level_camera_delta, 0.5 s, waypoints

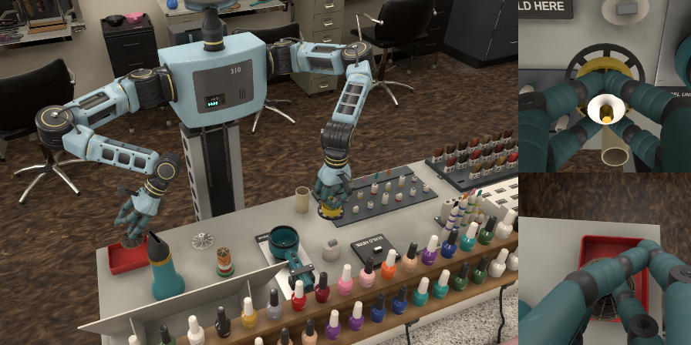R -397 800 806, -60 75 -27, -41 0 91, 0, tips 19 24 123, 19 33 139, -19 12 140, -19 -12 140. L 180 772 868, 0 100 0, -94 0 -35, 0, tips 20 5 128, 19 -7 129, -19 -9 129, -19 10 130. Base. Camera 929, -2 61 79, 100 4 0

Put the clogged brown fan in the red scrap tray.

R470564500499511501500t500506496i500489500m500456479r500544478 L500500500500500500500t498488493i500526484m500525485r500470482 B500500500
